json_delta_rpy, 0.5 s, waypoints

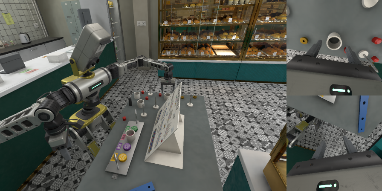R 294 -360 1043, 0 0 -100, 78 -62 0, 57. L 402 456 924, 0 0 -100, -97 -26 0, 77. Base. Camera 783 -521 1529, -46 72 -52, 86 51 -6

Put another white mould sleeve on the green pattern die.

{"right": {"position": {"x": 0.0, "y": 0.2, "z": 0.1}}, "left": {"position": {"x": -0.2, "y": 0.8, "z": -40.8}}, "base": {"forward": -0.2, "left": 0.0, "turn_left": 0.0}}
